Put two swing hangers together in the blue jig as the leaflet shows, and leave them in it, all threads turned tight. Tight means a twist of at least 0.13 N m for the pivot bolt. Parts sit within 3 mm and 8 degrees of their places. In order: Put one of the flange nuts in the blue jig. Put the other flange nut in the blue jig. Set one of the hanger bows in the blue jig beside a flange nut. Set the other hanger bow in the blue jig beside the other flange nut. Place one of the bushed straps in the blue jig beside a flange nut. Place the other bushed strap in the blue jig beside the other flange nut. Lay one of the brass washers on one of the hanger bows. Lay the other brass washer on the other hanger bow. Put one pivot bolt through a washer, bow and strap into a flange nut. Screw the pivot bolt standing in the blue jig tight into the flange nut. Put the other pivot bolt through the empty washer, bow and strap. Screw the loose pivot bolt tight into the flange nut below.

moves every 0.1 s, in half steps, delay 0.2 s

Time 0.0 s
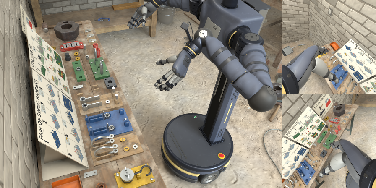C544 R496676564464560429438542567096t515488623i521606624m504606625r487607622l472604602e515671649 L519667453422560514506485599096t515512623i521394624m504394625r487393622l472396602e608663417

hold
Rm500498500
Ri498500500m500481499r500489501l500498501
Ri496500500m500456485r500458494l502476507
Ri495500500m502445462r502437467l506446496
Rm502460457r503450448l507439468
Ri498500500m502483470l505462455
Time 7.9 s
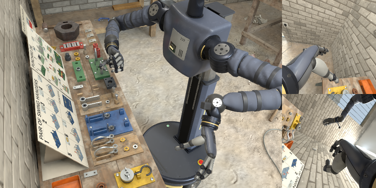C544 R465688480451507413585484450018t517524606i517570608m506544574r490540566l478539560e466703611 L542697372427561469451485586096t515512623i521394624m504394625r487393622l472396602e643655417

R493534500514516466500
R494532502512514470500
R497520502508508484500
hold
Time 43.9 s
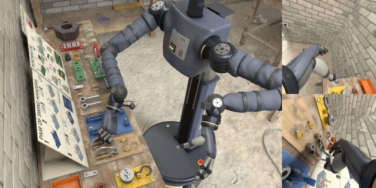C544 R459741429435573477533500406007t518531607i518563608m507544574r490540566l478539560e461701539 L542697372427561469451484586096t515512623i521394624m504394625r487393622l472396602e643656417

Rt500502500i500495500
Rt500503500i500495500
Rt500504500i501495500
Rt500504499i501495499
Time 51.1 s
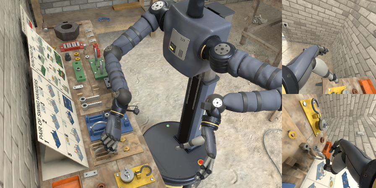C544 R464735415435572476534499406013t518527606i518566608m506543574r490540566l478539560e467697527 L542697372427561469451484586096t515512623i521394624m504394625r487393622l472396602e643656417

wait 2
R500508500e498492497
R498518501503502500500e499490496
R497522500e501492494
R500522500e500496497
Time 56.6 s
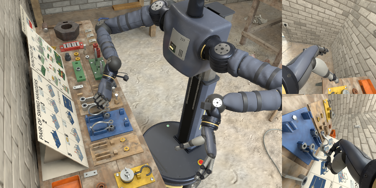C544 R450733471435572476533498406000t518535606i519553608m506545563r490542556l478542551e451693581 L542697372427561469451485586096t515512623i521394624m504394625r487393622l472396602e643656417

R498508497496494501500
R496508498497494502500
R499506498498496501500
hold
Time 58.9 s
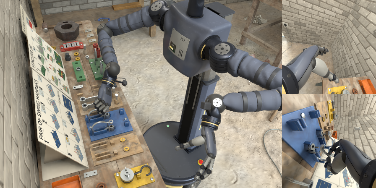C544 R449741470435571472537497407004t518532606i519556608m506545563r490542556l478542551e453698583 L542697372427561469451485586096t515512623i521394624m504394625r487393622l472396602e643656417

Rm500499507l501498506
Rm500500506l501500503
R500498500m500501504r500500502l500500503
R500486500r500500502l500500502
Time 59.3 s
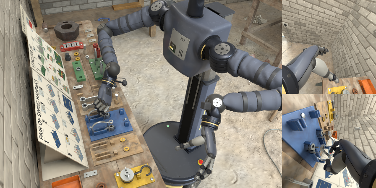C544 R449741470435571472537497407013t517527607i518566607m506543570r490541561l478540556e453698583 L542697372427561469451485586096t515512623i521394624m504394625r487393622l472396602e643656417

R498472501m500500502
R495456509m500500501r500500502
R493450518502500499500r500500502l500500501
R488456530
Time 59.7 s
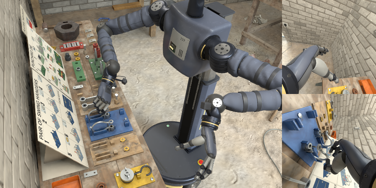C544 R449737470435571472537497407013t518527607i518566607m506543574r490541564l478540558e452696583 L542697372427561469451484586096t515512623i521394624m504394625r487393622l472396602e643656417

R486472534503502498500
R490486523l501499501
R496494508
hold
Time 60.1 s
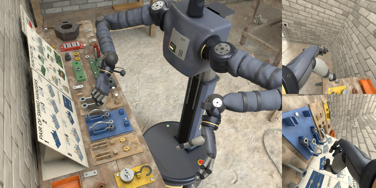C544 R446729476436572473536498407013t518527607i518566607m506543574r490541565l478540559e450690588 L542697373427561469451485586096t515512623i521394624m504394625r487393622l472396602e643656417

hold
Rt500500501i500502502m500500501
Rt500494508i499509511m499501510
Rt500481516i500524517m498514534
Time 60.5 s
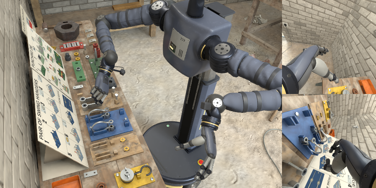C544 R446729476436572474536498407013t518527607i518566608m506543574r490540566l479539560e450689589 L542697372427561469451484586096t515512623i521394624m504394625r487393622l472396602e643656417

Rt499469515i503533513m499537546
Rt499470508i506527505m501557537
Rt499480501i506513500m502542518
Rt498491499i504504499m501526502
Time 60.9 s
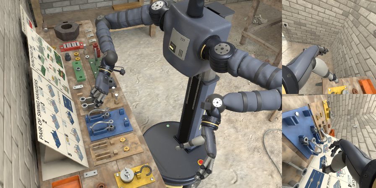C544 R446729476436572474536498407065t517502624i519598625m504567618r490540566l479539560e450689589 L542697372427561469451485586096t515512623i521394624m504394625r487393622l472396602e643656417

Rm500511499
hold
R496502505t500509501i500489501m500491500
R492506516500500497500t500513501i500485501
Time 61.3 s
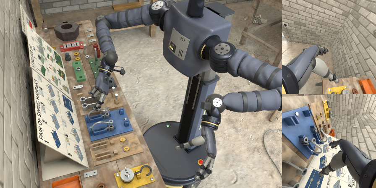C544 R446729476436572474536498407096t515488623i524605624m506604626r490540566l479539560e450689589 L542697372427561469451485586096t515512623i521394624m504394625r487393622l472396602e643656417

R490510523t500514501i500487501m500489500
R490510526502502499500t500512500i500489500m500489500
R491510525502502499500t500512500i500489500m500489500
R490512523502502499500t500512500i500490500m500488500
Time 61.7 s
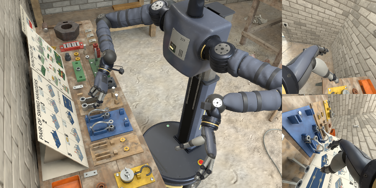C544 R445731480437573474536497407074t515502625i524590626m506593626r490540566l479539560e451689592 L542697372427561469451484586096t515512623i521394624m504394625r487393622l472396602e643656417

R490516520t500511500i500489500m500488500
R490518520503500498500t500510500i500488500m500488500
R490518520t500509500i500487500m500487500
R490516520502502499500t500510500i500494500m500488500
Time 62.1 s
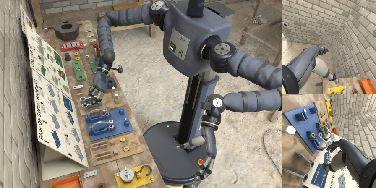C544 R443734485437573475535498406045t515517625i524576626m506577626r490540566l479539560e452688596 L542697372427561469451484586096t515512623i521394624m504394625r487393622l472396602e643656417

R492518516t500509500i500494500m500494500
R496518511t500504500m500497500
R498522507502500499500m500498499e501500504
R498522507t500505499i500496499m500496499r500500499l500501499
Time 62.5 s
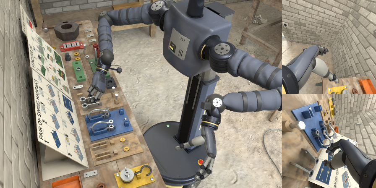C544 R441737488437574477534499406023t515528625i524566626m506565626r490540566l479539560e453688600 L542697373427561469451485586096t515512623i521394624m504394625r487393622l472396602e643656417

R496520505t500502500i500500499m500499500r500500501l500501500
R498520507i500501500
R498514507
R498514507l500499500
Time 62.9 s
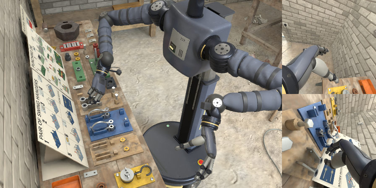C544 R441742490438575477534499406017t515531624i524563625m506563625r491540566l479540559e454689601 L542697372427561469451484586096t515512623i521394624m504394625r487393622l472396602e643656417

R498514504
R498512504502502499500
R498510504
R500508503
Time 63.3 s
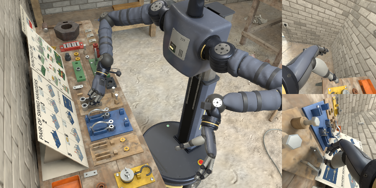C544 R440745491438575477534499406019t515530625i524564626m506563626r491540566l479539560e455690602 L542697373427561469451485586096t515512623i521394624m504394625r487393622l472396602e643656417

R500506503
R498506501
R498506501
hold
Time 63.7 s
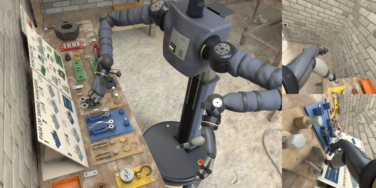C544 R440747492438575478533500406019t515530625i524564626m506563626r491540566l479539560e455691602 L542697372427561469451485586096t515512623i521394624m504394625r487393622l472396602e643656417

hold
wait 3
R499508498
R499516498
R497522500
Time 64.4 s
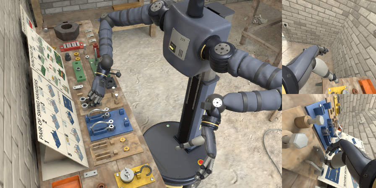C544 R440747492438575478533500406019t515530625i524564626m506563626r491540566l479539560e455691602 L542697372427561469451485586096t515512623i521394624m504394625r487393622l472396602e643656417

R497520500500502500500
R500516500
R501512502
R500506500
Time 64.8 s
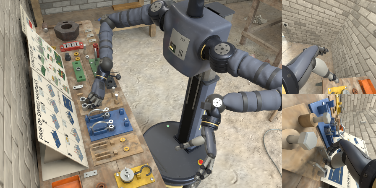C544 R439752491438575479532500405019t515530625i524564626m506563626r491540566l479539560e456694601 L542697372427561469451485586096t515512623i521394624m504394625r487393622l472396602e643656417

hold
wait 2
Rt500506500i500494500m500495500
hold
Rt500506500i500494500m500494500
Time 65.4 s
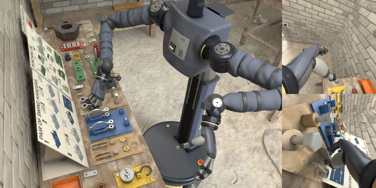C544 R439753491438575479532500405019t515530625i524564626m506563626r491540566l479539560e456695601 L542697372427561469451485586096t515512623i521394624m504394625r487393622l472396602e643656417

Rt500506500i500494500m500494500
Rt500505500i500494500m500494500
Ri500493499m500499499
Rt501507497i499497498m500497497r500500499
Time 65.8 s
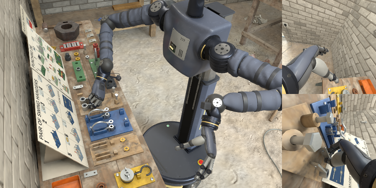C544 R439753491438575479532500405005t515537625i524557626m506557626r491540566l479539560e456695601 L542697372427561469451485586096t515512623i521394624m504394625r487393622l472396602e643656417

Rt501513494i498495497m500495496r500500497l500500498
Rt501516494i498494497m500494497l501500497
Rt501514495r499500497
R500488500r499500497l501501497
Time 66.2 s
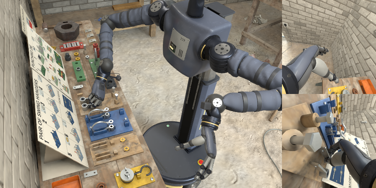C544 R439753491438575479532500405001t515539624i524555625m506555625r491540565l479539559e456695601 L542697372427561469451485586096t515512623i521394624m504394625r487393622l472396602e643656417

R500470500r500500497
R500450500r500500497l500500498
R501436502r500501497l500500498
R513430497t502515494i498492497m499493497l500500498
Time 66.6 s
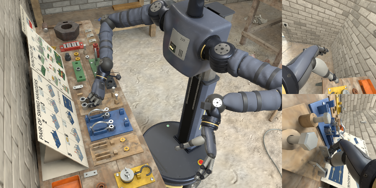C544 R439750491438575479532500405000t515539624i524555625m507555625r490540561l479540555e456693601 L542697372427561469451485586096t515512623i521394624m504394625r487393622l472396602e643656417

R535430490t502517494i498491497m499492497r500501497l500501498
R562444485t502519492i498490496m499491496l500501498e489488479
R585472480r500501498
R596492477500498500500l500501499
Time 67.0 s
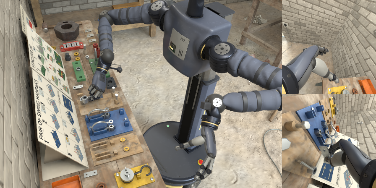C544 R443736491438575479532500405000t515540624i524555625m506555625r490541558l479540553e454688601 L542696373427561469451485586096t515512623i521394624m504394625r487393622l472396602e643656417

R597500476r500501499l500501499
R589498477
R583500479
R569508485
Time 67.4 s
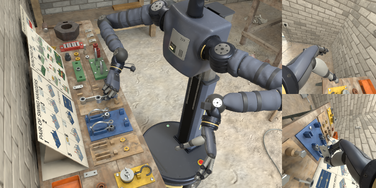C544 R462733486438575478533500406000t515540624i525554625m506555625r490542556l478541551e452693593 L542697372427561469451484586096t515512623i521394624m504394625r487393622l472396602e643656417

R550524489
R531536494
R513540497
R503534500
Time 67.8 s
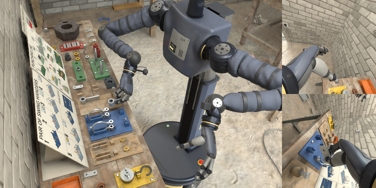C544 R476735482438575478533500406000t515540624i525554625m506555625r490542556l478541551e454701582 L542697372427561469451484586096t515512623i521394624m504394625r487393622l472396602e643656417

R500526500
R500514500
R500506500
hold
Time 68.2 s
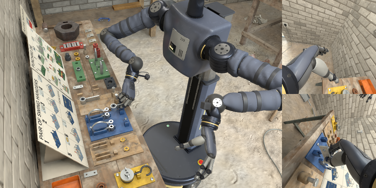C544 R478742482438575478533500406000t515540624i525554625m506555625r490542556l478541551e457705582 L542697373427561469451485586096t515512623i521394624m504394625r487393622l472396602e643656417

hold
hold
hold
R497506500494496502500
R492514499489492506500e503498523
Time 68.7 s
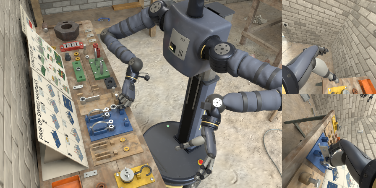C544 R478743482438575478533500406000t515540624i525554625m506555625r490542556l478541551e457706583 L542697372427561469451485586096t515512623i521394624m504394625r487393622l472396602e643656417

R492516499489492506500
R494510499492494503500
R498506501
R498502501
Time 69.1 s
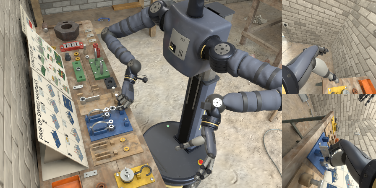C544 R476746481437572471538495408000t515540624i525554625m506555625r490542556l478541551e457706586 L542697373427561469451485586096t515512623i521394624m504394625r487393622l472396602e643656417

R493500498
R484500495
R480500493498500501500
R480500493
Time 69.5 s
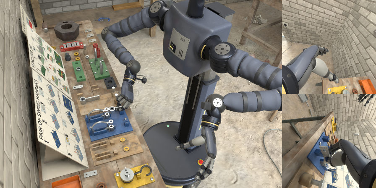C544 R475746480437572470538495408000t515540624i525554625m506555625r490542556l478541551e458706587 L542697372427561469451484586096t515512623i521394624m504394625r487393622l472396602e643656417

R482498493
R482498493
R486498495
R492500496
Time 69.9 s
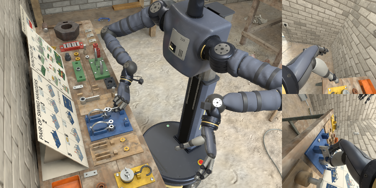C544 R471746479437571469538494408000t515540624i525554625m506555625r490542556l478541551e457704588 L542697372427561469451485586096t515512623i521394624m504394625r487393622l472396602e643656417

hold
R500500500
hold
R501502502
hold
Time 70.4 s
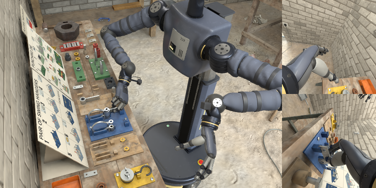C544 R469747478437571469538494408000t515540624i525554625m506555625r490542556l478541551e457704587 L542697372427561469451485586096t515512623i521394624m504394625r487393622l472396602e643656417

hold
R500498500
hold
Rt502514495i497492497m500494497
R500500500t501505498i499497499m500498499
Rt500499500i500501500m500501500
Rt500498500i501502500m500502500
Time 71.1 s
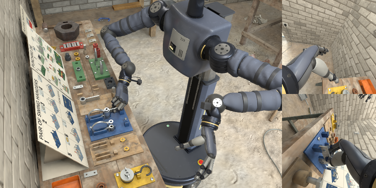C544 R469747478437571469538494408000t515540624i524554625m506555625r490542556l478541551e457704587 L542697372427561469451484586096t515512623i521394624m504394625r487393622l472396602e643656417

Rt500497500i500503500m500503500
Rt500496500i500504500m500504500
Rt500493500i500507500m500507500r500500503l500500503
Ri500506500r500499504l500499503
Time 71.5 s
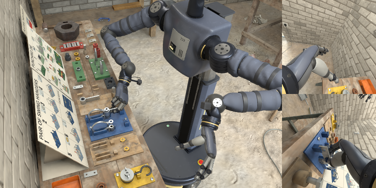C544 R469747478437571469538494408005t515537624i525556625m506557625r490542556l478541551e457704587 L542697372427561469451485586096t515512623i521394624m504394625r487393622l472396602e643656417

Rr500500505l501498506
Rr500500504l500499503
R500496500r499500504l500500502
R500480500i499500500l500500502
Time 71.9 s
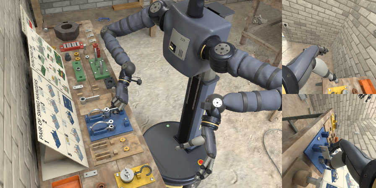C544 R469747478437571469538494408018t515530624i524563625m506564625r490542560l478540554e457704587 L542697372427561469451485586096t515512623i521394624m504394625r487393622l472396602e643656417

R497462502r500500502
R484452512502500499500
R467452523r500499501l501500501
R445466540503502498500r500499501
